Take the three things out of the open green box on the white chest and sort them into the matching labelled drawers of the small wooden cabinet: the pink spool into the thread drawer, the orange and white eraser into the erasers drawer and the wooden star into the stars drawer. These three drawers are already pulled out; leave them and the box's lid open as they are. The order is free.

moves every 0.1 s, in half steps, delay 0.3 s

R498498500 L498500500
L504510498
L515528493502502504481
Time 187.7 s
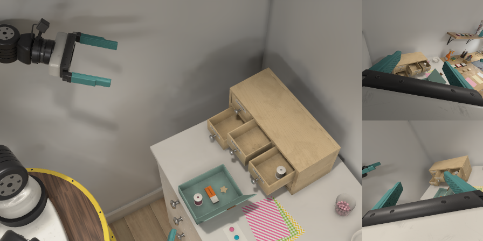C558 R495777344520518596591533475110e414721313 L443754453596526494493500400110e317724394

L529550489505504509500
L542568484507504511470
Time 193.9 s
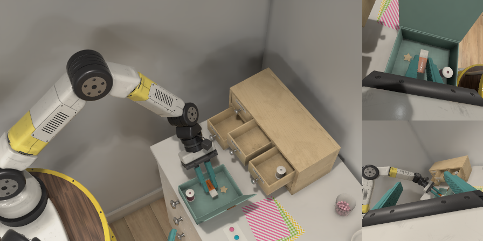C558 R495777344519518597591534476110e414721313 L503873422532578447414500449021e423755447

L492464539500464500500
L494468540502464498500
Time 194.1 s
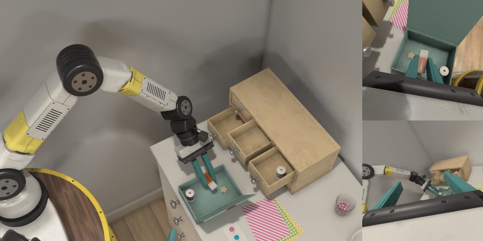C558 R495777344519518597591534476110e414721313 L502868426538578451421500438021e418749447

L496470540502464498500
L496474540500464500500
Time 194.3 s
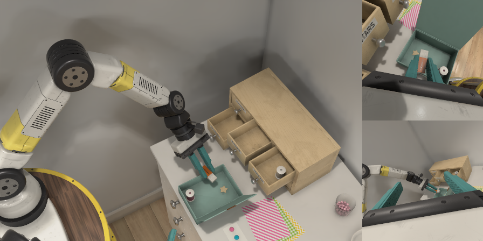C558 R495777344519518597591534476110e414721313 L502864431545578456431500428021e413745447

L498476542500464500500
L500478542500464500500
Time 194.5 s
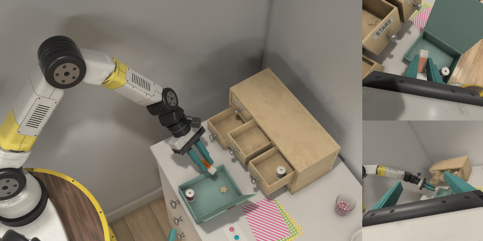C558 R495777344519518597591534476110e414721313 L501861435551578464441501419021e409742447

L500482542500464500500
L502486542500466500500
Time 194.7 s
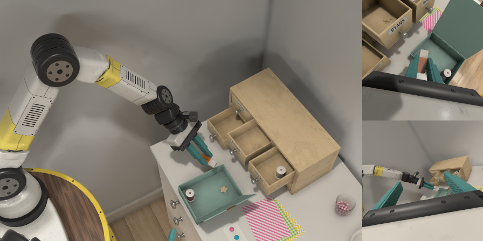C558 R495777344519518597591534476110e414721313 L501858440555578471453500412021e406739446

L506488545500464500500
L508490545502464498500
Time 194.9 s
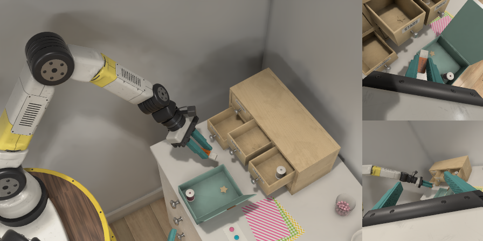C558 R495777344520518597591534476110e414721313 L502856444559578478466500406021e404737446

L510492545502464498500
L510498543500464500500e506506503
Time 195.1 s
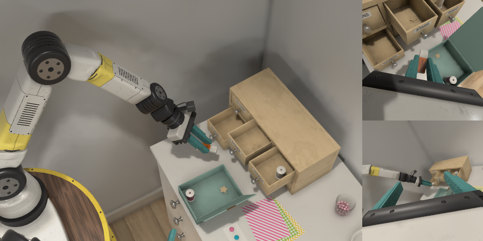C558 R495777344520518596591534475110e414721313 L503855450562578489482500402021e403737445

L512504541500466500500e529500464
L516506542500466500500e548500432
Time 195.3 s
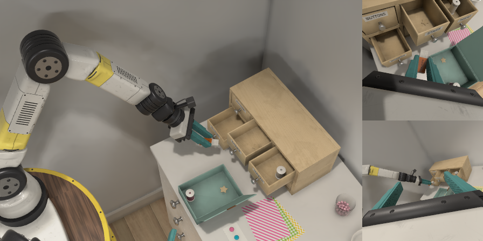C558 R495777344520518596591534475110e414721313 L504854455563578498496500400021e402737447

L520506542502464498500e555506425
L524510542502464498500e559516425
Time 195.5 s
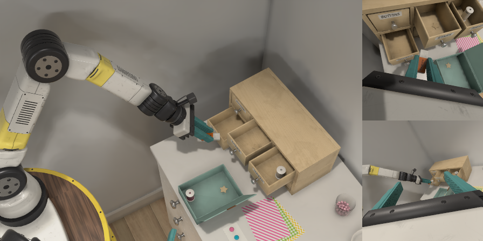C558 R495777344520518596591534475110e414721313 L505855459562578503505500400021e404737444

L528514543502464498500e563526429
L532518541502464498500
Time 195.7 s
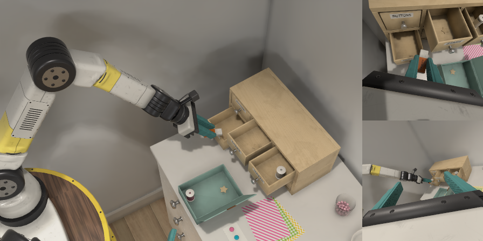C558 R495777344520518596591534475110e414721313 L508856463561578511519500402021e410737437

L533522537502466500500
L529522531502474500500
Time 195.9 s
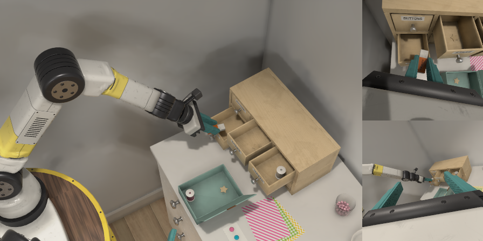C558 R495777344520518596591534475110e414721313 L511858468559578520532500405021e416740430

L526520522502482498500
L515510513502490498500
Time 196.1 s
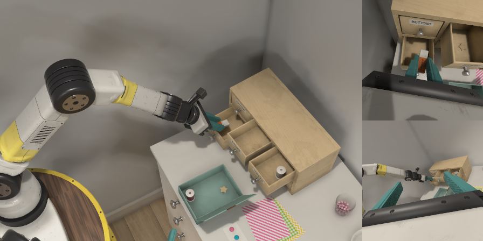C558 R495777344520518596591534475110e414721313 L514861472556578527544500410021e422744425

hold
hold
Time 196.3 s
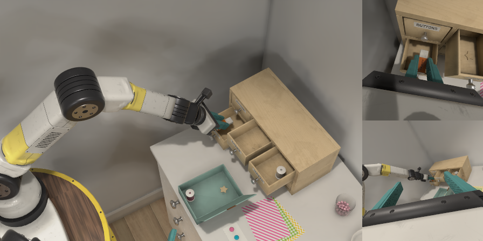C558 R495777344520518596591534475110e414721313 L518864475554578532551500414021e426747423

hold
L502516504
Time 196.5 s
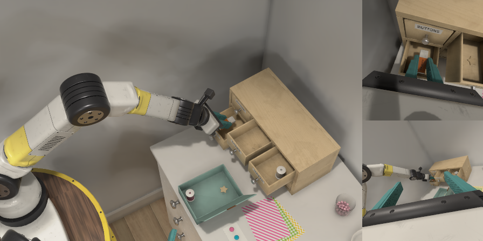C558 R495777344520518596591534475110e414721313 L518863475554578533551501414021e427748421

L507536509
L511548511
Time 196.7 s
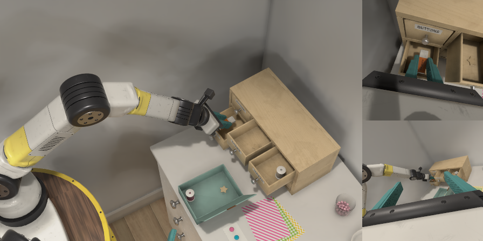C558 R495777344520518596591534475110e414721313 L518863475554578533551501414021e427748421

L513550511
L511544509
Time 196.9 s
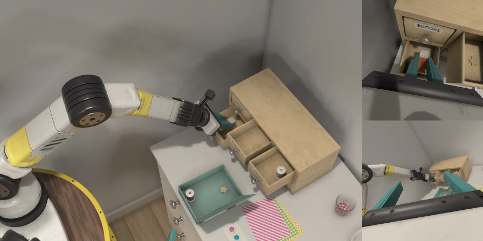C558 R495777344520518596591534475110e414721313 L519867476554578533551501414021e430751421

L507536507
L506526505
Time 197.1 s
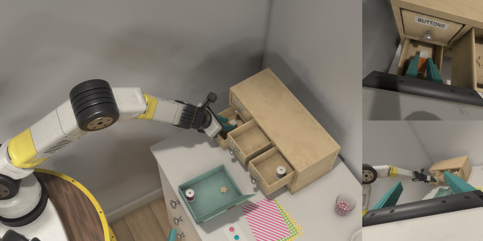C558 R495777344520518596591534475110e414721313 L522875477554578533551501414021e434756421

L504516502498500500510
L500506502498500500507
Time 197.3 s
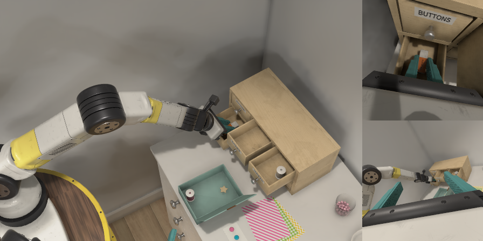C558 R495777344520518596591534475110e414721313 L522878478554578533551501414021e437760421

hold
L498500500
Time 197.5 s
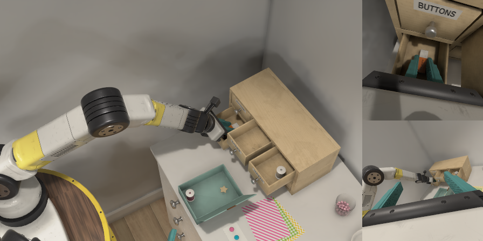C558 R495777344520518596591534475110e414721313 L523880478554578533551500414021e438762421

hold
hold
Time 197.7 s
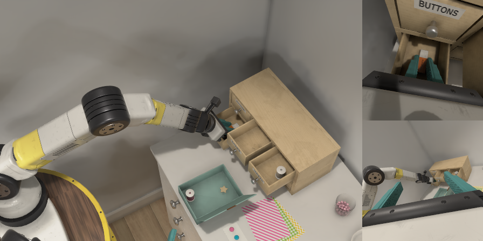C558 R495777344520518596591534475110e414721313 L523880478554578532551500414021e438762422

hold
hold
hold
